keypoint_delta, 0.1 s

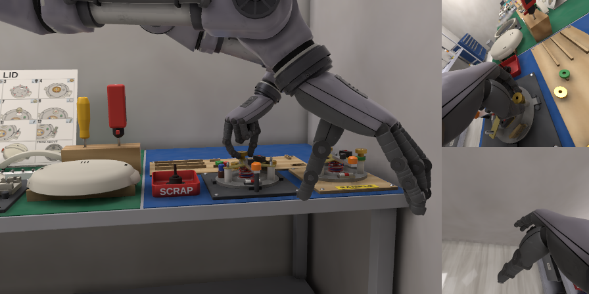R 151 140 492, 0 100 0, 95 0 -30, 96, tips 15 -12 123, 26 105 124, 5 106 125, -16 106 122, -40 102 103. L 46 195 1061, 0 100 0, 93 0 37, 22, tips 15 -26 124, 22 -64 125, 5 -61 125, -12 -43 56, -28 -40 51. Base. Camera 253, 0 17 99, 100 1 0

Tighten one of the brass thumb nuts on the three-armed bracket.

R500500500 L499501501499499515504499488t501501500i500499500m500499500r500500500l500500500 B500500500
